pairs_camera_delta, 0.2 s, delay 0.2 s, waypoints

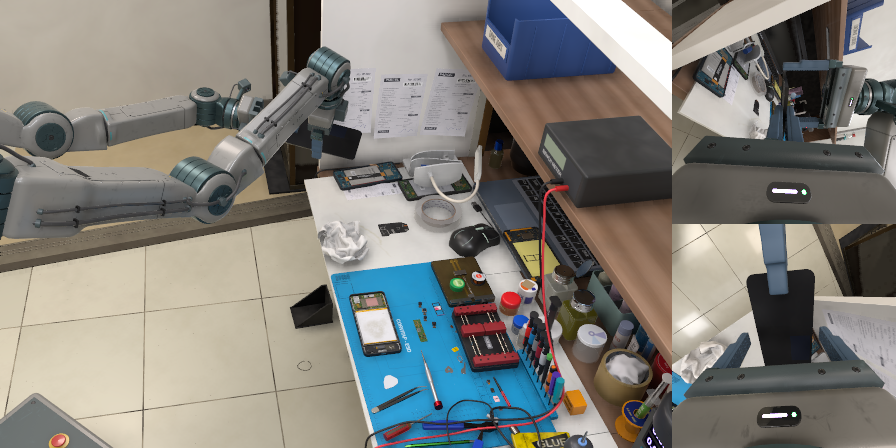R -27 -198 1574, -6 50 86, 26 -83 50, 100. L -95 -211 1588, 96 25 -9, 3 -43 -90, 4. Camera 1040, 3 -76 -65

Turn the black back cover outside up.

R: position x=+0 y=+0 z=+0 rotation rx=+0.1 ry=+0.3 rz=-0.4 | L: position x=-1 y=+0 z=+0 rotation rx=-4.0 ry=-1.0 rz=+0.4 grip=+1
